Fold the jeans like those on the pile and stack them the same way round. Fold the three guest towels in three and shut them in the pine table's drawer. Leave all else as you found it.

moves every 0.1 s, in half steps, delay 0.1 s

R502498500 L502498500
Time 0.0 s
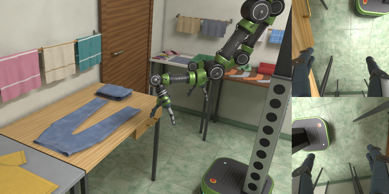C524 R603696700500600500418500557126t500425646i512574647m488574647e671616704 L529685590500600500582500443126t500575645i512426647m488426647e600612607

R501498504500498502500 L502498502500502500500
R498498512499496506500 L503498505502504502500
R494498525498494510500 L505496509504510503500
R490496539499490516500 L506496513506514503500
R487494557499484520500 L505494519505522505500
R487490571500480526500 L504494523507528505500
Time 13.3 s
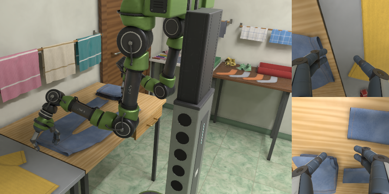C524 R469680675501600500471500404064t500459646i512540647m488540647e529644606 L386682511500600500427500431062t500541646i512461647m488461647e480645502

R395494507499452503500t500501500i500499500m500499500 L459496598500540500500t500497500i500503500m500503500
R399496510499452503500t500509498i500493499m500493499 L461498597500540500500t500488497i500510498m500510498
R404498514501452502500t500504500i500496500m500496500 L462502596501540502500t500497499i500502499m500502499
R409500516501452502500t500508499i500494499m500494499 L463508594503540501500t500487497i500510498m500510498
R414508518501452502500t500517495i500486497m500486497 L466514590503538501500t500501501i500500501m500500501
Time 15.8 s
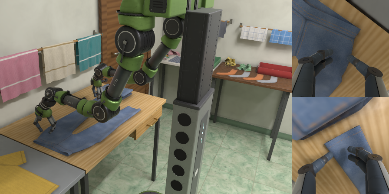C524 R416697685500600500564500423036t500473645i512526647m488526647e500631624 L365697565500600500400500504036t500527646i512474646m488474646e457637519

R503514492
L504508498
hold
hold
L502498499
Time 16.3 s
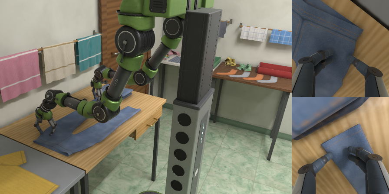C524 R416699684500600500564500423036t500473645i512526647m488526647e500632623 L365700564500600500400500504036t500527646i512474646m488474646e457637519

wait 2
R502502499 L502500499
R502504499 L502504499
R502506499 L502506499
R502506499 L502508499
R502506499 L502508499
R502506499 L502508499
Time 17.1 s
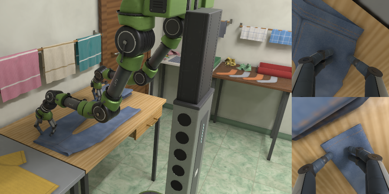C524 R416701684500600500564500423036t500473645i512526647m488526647e500632624 L365701564500600500400500504036t500527646i512474646m488474646e457637519

R502506499 L502508499
R502508499 L502508499
R502508499 L501508497
hold
hold
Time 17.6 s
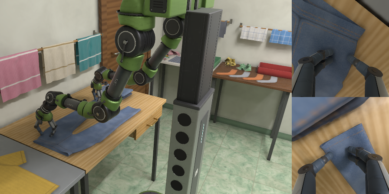C524 R416702684500600500564500423036t500473645i512526646m488526646e499631624 L365702564500600500400500504036t500527646i512474646m488474646e457637519

L502506499
Li500500501m500500501
hold
Lt500501500
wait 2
Rt500504499i500497500m500497500 Lt500496499i500503499m500503499
Rt500515495i500489497m500489497 Lt500487496i500510497m500510497
Rt500524491i500482495m500482495 L502504499t500479492i500516495m500516495
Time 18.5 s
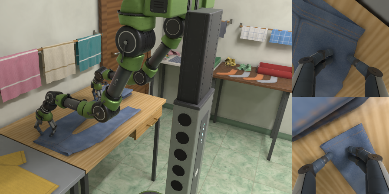C524 R416702684500600500564500423034t500475645i512525646m488525646e499631624 L365702564500600500400500504034t500525645i512475646m488475646e456637519

Rt500522491i500481494m500481494 L501504497500500500500t500480492i500517495m500517495
R502502499t500516493i500485495m500485495 Lt500483493i500516495m500515495
Rt500505500i500493499m500493499 L501502497t500493499i500508499m500509499
R504500498t500499503i500499501m500498501 L504502498t500501503i500502501m500503501
R502502499t500496504i500501502m500500502 L502504499t500504504i500499502m500500502
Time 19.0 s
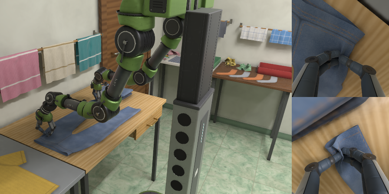C524 R416703684500600500564500423000t500495639i512510643m488511643e499631624 L365703564500600500400500504000t500506639i512491642m488490643e457637519

R502504499t500496504 L502506499t500504503i500498502
Rt500496503i500502502m500502502 Lt500504503i500497502m500498502
R502506499t500496502i500503502 Lt500504502i500497502m500497502
Rt500496502 Lt500504502i500496502
Ri500503502m500503502 Lt500504502i500496502m500497502
Rt500494502i500505502m500505502 Lt500506502i500494502m500495502
Rt500491502i500507502m500507502 Lt500509502i500492502m500493502
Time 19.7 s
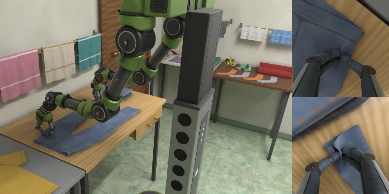C524 R416702684500600500564500423003t500490643i512511644m488511644e499631624 L365703564500600500400500504003t500510643i512490644m488489644e456637519

R504506498t500491502i500508502m500507502 L504508498t500509502i500492502m500492502
Rt500491502i500508502m500508502 L504506498t500509503i500492503m500492503
Rt500491502i500508502m500508502 Lt500508503i500492503m500492503
R503506496t500500501i500501501m500501501 Lt500501501i500498501m500498501
Rt500507498i500495499m500495499 Lt500493498i500505499m500505499
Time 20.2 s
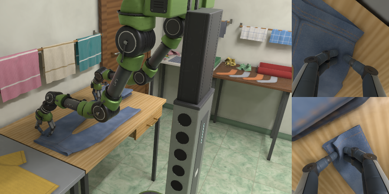C524 R416702684499600500564501423015t500483644i512515645m488515645e499631624 L365702564500600500400500504014t500516644i512485645m488485645e456637519

Rt500515495i500489497m500489497 Lt500487495i500509497m500510497
Rt500519492i500486495m500486495 L505506497i500509497
R504504498t500518491i500485494m500485494 Lt500485492i500512495m500513495
Rt500513494i500489496m500488496 Lt500489495i500510497m500511496
Rt500516491i500486494m500485494 L501504497t500486493i500512495m500514494
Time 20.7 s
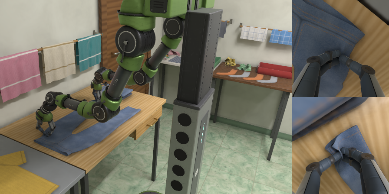C524 R416703683500600500564500423000t500494641i512508643m488509644e499631624 L365703564500600500400500504000t500505640i512493643m488491644e456637519

R503504501t500517491i500485494m500485494 Lt500487493i500512495m500515494
Rt500517490m500484493 L501506497t500487494i500512495m500514494
Lt500489494m500512495
Lt500490496i500510496m500510496
R502506499 Lt500492497i500509497m500509497
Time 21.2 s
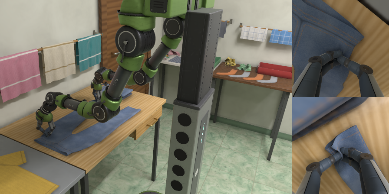C524 R416703683500600500564500423000t500494641i512507644m488508644e499631624 L365703564500600500400500504000t500501639i512496643m488496643e457637519

Rt500518490 Lt500488493i500513494m500513494
Lt500486492i500514493m500514493
Lt500485491i500515493m500515493
hold
R503504501
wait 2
R503500501i500485493 L501502497
R502494499 L501498497
R504488498 L503492496
R504480498 L503484496
R505474497 L504478495
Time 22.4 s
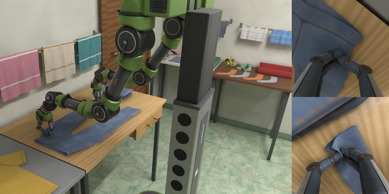C524 R416702683500600500564500423000t500494641i512507644m488508644e499631624 L365702564500600500400500504000t500501640i512496644m488496644e457637519

R505470497m500484493 L505474497m500515492
R505470497 L507474496t500485491i500514493
R504472498 L505474497
R504476498 L504478498
R502480499 L502482499
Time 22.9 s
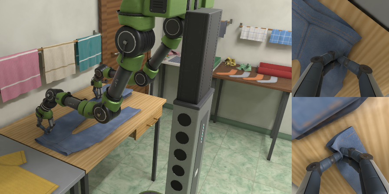C524 R417697683500600500564500423000t500494641i512507644m488507644e501632623 L366698564500600500400500504000t500501640i512498643m488497644e458638518

L501488497
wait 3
L502498499
Lt500485491
hold
R505494497 L504496498
R507490496 L505492497
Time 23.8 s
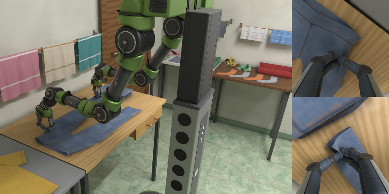C524 R417695683500600500564500423000t500494641i512507644m488507644e501633623 L366696564500600500400500504000t500501640i512498644m488497644e458638518

R512482494 L509486495
R516476492 L511482494
R520470490 L514476493
R523464488 L518472491
R528458485 L521466489
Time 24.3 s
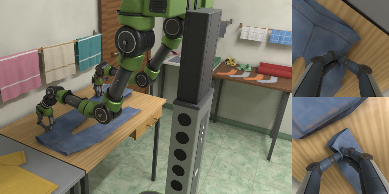C524 R419692682500600500564500423000t500494641i512507644m488507644e503634621 L367693563500600500400500504000t500500640i512498644m488497644e459638518

R535454481 L524462490
R538452478 L529462487
R543454475 L533462485
R545458474 L535464481501500502500
R550462474501500502500 L537466481502500504500
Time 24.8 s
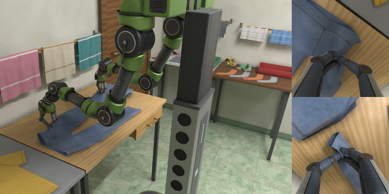C524 R425683678500600500564500423000t500494641i512507644m488507644e509637618 L372687561500600500400500504000t500500640i512498644m488497644e463640515

R551464473503500505500 L539470480503500505500
R555468471504500507500 L541472479504500507500
R557472470504500507500 L543474478504500507500
R558476469504500507500 L544478477505500509500
R559482469505500509500 L546482476505500509500
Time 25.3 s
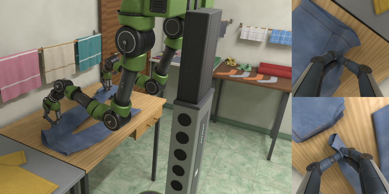C524 R435676673496600502564504423000t500494641i512507644m488507644e519641612 L379681557496600502400496504000t500500640i512498643m488497644e471643511

R560486469505500509500 L545484474505500509500
R560490469505500509500 L545488474504500507500
R560494469504500507500 L545492474504500507500
R560500469505500509500 L548498475505500509500
R560506469505500509500 L548502475506500511500
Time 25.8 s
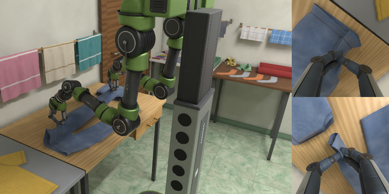C524 R446674667490599505564510424000t500494641i512507644m488507644e531644604 L388678553490599505401490504000t500500640i512498643m488497644e482645504

R560510469506500511500 L546506476506500511500
R560514469506500511500 L546510476506500511500
R559518469506500511500 L544514477506500511500
R557524470506500511500 L544518477506500512500
R555528471506500512500 L544522477506500512500
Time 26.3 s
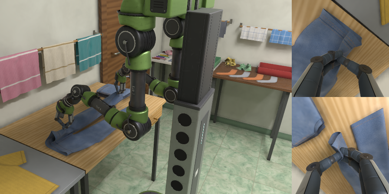C524 R458676661484598509563517424000t500494641i512507644m488507644e546645594 L397679548483598509402483503000t500500640i512498643m488497644e494645496

R555530471506500512500 L544526477506500512500
R555532471506500512500 L543526478506500511500
R553534472506500511500 L541528479506500511500
R550536474506500511500 L541530479506500511500
R547536473506500511500 L539532480506500511500
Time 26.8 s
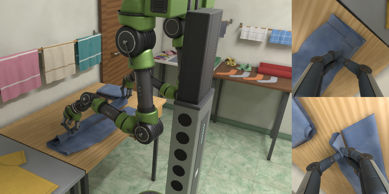C524 R468682656476596513561525425000t500494641i512507644m488507644e560642582 L405684544475596513403475502000t500500640i512498643m488497644e506643488

R543534478505500509500 L537532481505500509500
R534528482504500507500 L532530483505500509500
R521518489503500505500 L523520488
hold
L505504497
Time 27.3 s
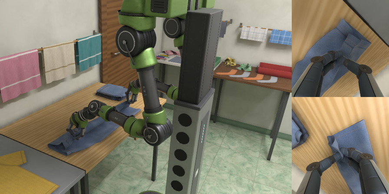C524 R476688652470594515560531426000t500494641i512507644m488507644e568638574 L411690541469594516405469501000t500500640i512498643m488497644e515639481

Ri500485493
hold
hold
hold
R505504497499502498500 L504504498
R509510495497502495500 L507510496
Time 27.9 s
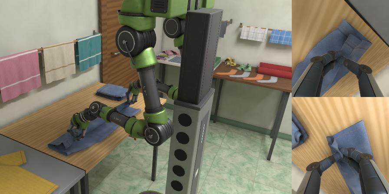C524 R476689652470594516559532426000t500494641i512506644m488507644e568637573 L412691540469594516405468501000t500500640i512498643m488497644e516639480

R512518494495504491500 L511516494
R516524492492506489500 L514520493
R520528490492506489500 L516524492
R521528489491506487500 L519526493
R521528489493506486500 L519526493
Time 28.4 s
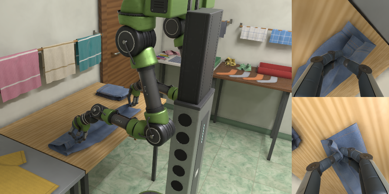C524 R479693650476596512559525423000t500494641i512506644m488507644e568638574 L414694539469594516405468501000t500500640i512498643m488497644e517638479

R520528490493506486500 L517524493501500497500
R518526491494504488500 L514522493
R514522493494504492500 L511518494
L509512495
R505506497498502496500
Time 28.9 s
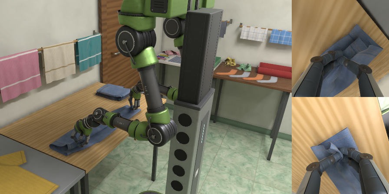C524 R482698648484598508558516420000t500494641i512506644m488507644e568638575 L417699538470594516405469501000t500500640i512498643m488497644e518638478

hold
hold
hold
hold
R503500496499500498500 L503500494
R506500495496502497500 L508500489497498499500
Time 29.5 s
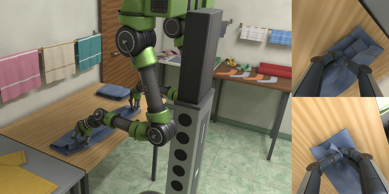C524 R483699648486599508557515420000t500494641i512506644m488507644e568638575 L417700538470594516405470501000t500500640i512498643m488497644e519637477

R509502491495502496500 L512500485
R509502491495504496500 L512500485
R508502494t500510495i500493496m500492496 L510500488497500499500t500494496i500506496m500507496
Rt500494502i500506501m500505501 Lt500510503i500491501m500492501
Rt500483504i500515503m500515502 Lt500522506i500482503m500481503
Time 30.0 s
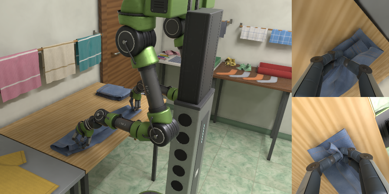C524 R484699646488599506556512418000t500494641i512507644m488507644e568638576 L419700535471594515405470501000t500501640i512497644m488497644e520637476

Rt500481504i500517503m500516502 Lt500522505i500481503m500481503
Rt500485503 Lt500516503
Rt500494501i500506501m500505501
Ri500501500
hold
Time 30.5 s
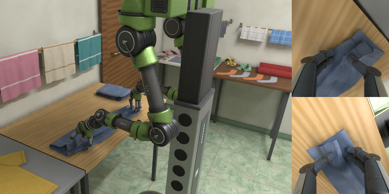C524 R484700646488599506556511418031t500476646i512523647m488523647e568638575 L419700535471595514405470501029t500524645i512478647m488477647e521636476

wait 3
L500500500
hold
hold
R500488500499500498500 L501488497500500496500
R501474502498500496500 L501474493499500494500
R503456505496498493500 L499454485496500488500
R505442509495500491500 L496438479494500485500
R507434517495502491500 L487430475492498480500
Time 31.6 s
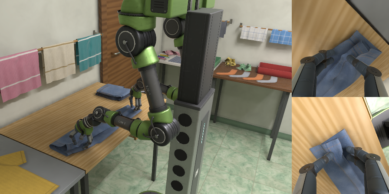C524 R485695647491599505557509418030t500476646i512523647m488523647e567638576 L419696534475596513403474502030t500524645i512477647m488477647e521637477

R507432526495504491500 L481430472490494476500
R507434539495506491500 L472434467487492475500
R507438548495506491500 L465438464487490475500
R507446557496506493500 L457444461488490477500
R509452561496506493500 L455452461491490478500
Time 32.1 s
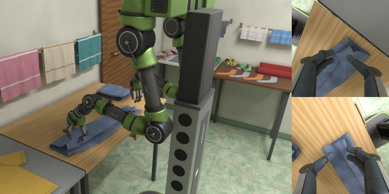C524 R486682653496600502555503416030t500476646i512523647m488523647e561641579 L415682527489599505401489498030t500524645i512477647m488477647e516640486

R508462554497504495500 L459462465493492481500
R508472545 L467472472493494486500
R506484529498502496500 L479482482
hold
hold
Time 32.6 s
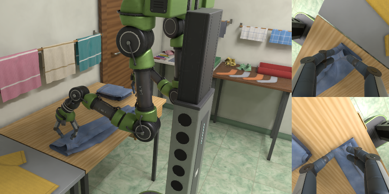C524 R487676663500600500552500415030t500476646i512523647m488523647e552643585 L408676522500600500400500494030t500524645i512477647m488477647e504644494

L501498497500500500500
R502498499
L500500500
Li500499500
Lt500507502i500492502m500493502
Lt500522505i500477504m500477504
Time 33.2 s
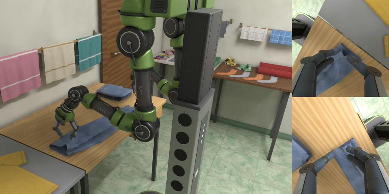C524 R487676663500600500552500415030t500476646i512523647m488523647e551644585 L408676521500600500400500494030t500524645i512477647m488477647e503644495

Lt500540503i500460503m500465503
Lt500541499i500459499m500457498
Lt500528496i500472496
Lt500515496i500485496m500482496
hold
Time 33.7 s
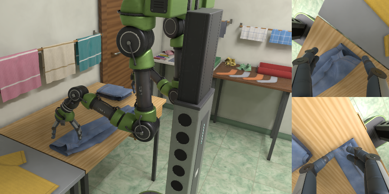C524 R487676663500600500552500415030t500476646i512523647m488523647e551644585 L407676521500600500400500494119t500569648i512433649m488432649e503644495

hold
hold
Rt500493502i500507502m500507502
Rt500477504i500523504m500523504
Rt500464503i500536503m500538502
Rt500459498i500543498m500539498
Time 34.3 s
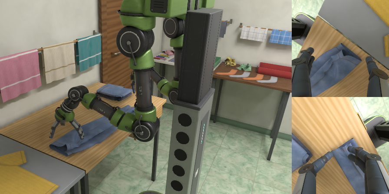C524 R487676663500600500552500415046t500468648i512530649m488531649e551644585 L407676521500600500400500494126t500575646i512427647m488426647e503644495

Rt500471496m500528496
Rt500483496i500517496m500517496
hold
hold
R501500497502502499500t500504500i500497500m500496500 L504500503500498500500t500496500i500504500m500504500
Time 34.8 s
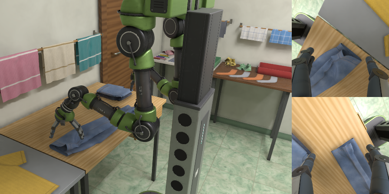C524 R487676663500600500552500415126t500426646i512573647m488572647e551644585 L407676521500600500400500494126t500575646i512427647m488426647e503644495

R501502497502506499500t500512500i500489500m500488500 L505502509500494500500t500489500i500511500m500512500
R500504496500510500500t500512500m500488500 L509506518500490500500t500489499
R496508493501514502500t500511499i500490499m500489499 L511508526500484500500t500490499i500510499m500510499
R495510491500520500500t500511499i500491499m500489499 L515510533500480500500t500490499i500509499m500510499
R496514488500524500500t500511500i500490500m500489500 L519512540500476500500t500488500i500510499m500510499
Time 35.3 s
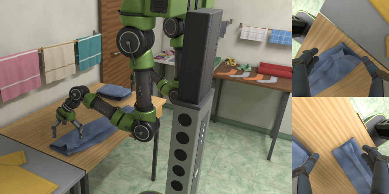C524 R487677663500600500548500412105t500438646i512561647m488560647e551644585 L408677524500600500401500489107t500563646i512438647m488439647e503644494

R495516487500528500500t500512500i500489500m500488500 L520514543500472500500t500488500i500511500m500511500
R495516487500530500500t500513500i500488500m500487500 L521516548500470500500t500488500i500512500m500512500
R495516487500530500500t500512500i500489500m500488500 L521516550500470500500t500488500i500512500m500513500
R494516488500530500500t500512500i500489500m500488500 L521516550500470500500t500488500i500512500m500512500
R494516488501530502500t500512500i500488500m500488500 L521516550500470500500t500488500i500512500m500512500
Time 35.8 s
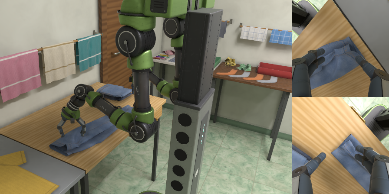C524 R486680660500600500531500405070t500456645i512545647m488542646e552644586 L412680532500600500404500471073t500545645i512455647m488456646e500644493

R493516486501530502500t500512500i500488500m500488500 L521516550500470500500t500488500i500512500m500512500
R494516485500530500500t500512500i500488500m500488500 L521516550500470500500t500488500i500512500m500512500
R494516485500530500500t500511500i500488500m500489500 L521516550500470500500t500488500i500512500m500512500
R495516487500532500500t500505500i500489500m500495500 L521516550500470500500t500497500i500502500m500502500
R494516488500530500500t500504500i500494500m500496500 L521516550500470500500t500488497i500509498m500509498
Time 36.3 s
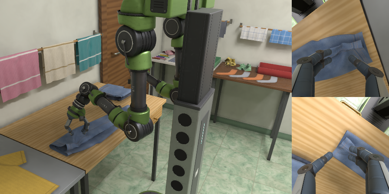C524 R484683658500600500511500401036t500474646i512528647m488525647e553644588 L416683543500600500412500452037t500527646i512472647m488473647e494645495

R494516488500530500500t500503499i500498499 L521516550501470502500t500499500i500502500m500501500
R494516488500530500500t500509497i500495498m500493498 L521516550500470500500t500489497i500509498m500509498
R495516487500530500500t500501500i500499500m500499500 L521516548500470500500t500502501i500501501m500501501
R494516485500530500500 L522516547502470499500t500494498i500505499m500505499
R494516485500530500500i500501501 L521516550502470499500t500504502i500499501m500498501
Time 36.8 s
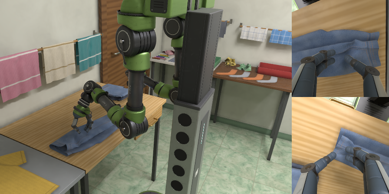C524 R483687655500600500490500401021t500482644i512520646m488519646e552644590 L420687553500600500424500435020t500518644i512480646m488481645e489645500

R494516485500530500500 L521516550500470500500
R494516488500530500500 L521514548500470500500m500498501
R494514488500530500500 L521514545500472500500
R496514488500526500500 L519514540500474500500t500501500
R497510490502522499500 L516512535500478500500
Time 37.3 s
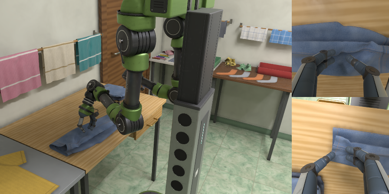C524 R481690653500600500470500405025t500479645i512521647m488520646e550644592 L424690563500600500439500420025t500521646i512479646m488479647e484645507

R498508492500516500500 L511510526502484499500
R496506493500512500500 L507508519502490499500
L505506509502494499500
hold
hold
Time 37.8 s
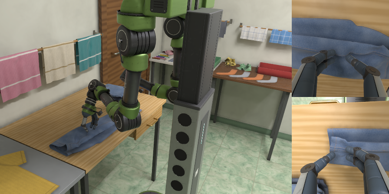C524 R480692651500600500459500409025t500479645i512521647m488520646e548645593 L426693568500600500449500414026t500522646i512479646m488479647e482644511

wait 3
R501504497500498500500 L503502501500504500500
R500510496500496500500 L505506502500508500500
R498516492500492500500 L509512504498512501500
R497522490500490500500 L509516504498514501500
R497524490500490500500 L510520506500518500500
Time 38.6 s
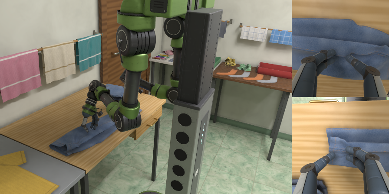C524 R480694651500600500460500408025t500479645i512521647m488520646e548645593 L426694569500600500446500416026t500522646i512479646m488479647e482644511

R497524490500490500500 L509520504500518500500
R497522490500490500500 L509518504500516500500
R497518490 L506516503500514500500
R498512492501494502500 L504510503500510500500
R500506496
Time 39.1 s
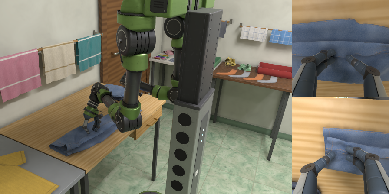C524 R479698649501600500466500406025t500479645i512521647m488520646e550644593 L428697570500600500437500422026t500522646i512479646m488479647e483644510

hold
L502500499
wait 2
L502500499
R502500499 L502502499
R502502499 L502504499
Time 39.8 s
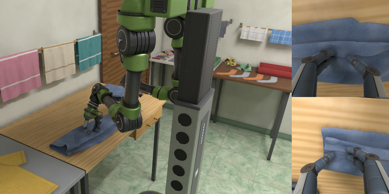C524 R479699649500600500468500405025t500479645i512521647m488520646e550644592 L428698570500600500435500424026t500522646i512479646m488479647e483644509

R502504499 L502504499
R501504497 L502504499
R501504497 L502504499
R501504497 L501504497
R502504499 L501506497
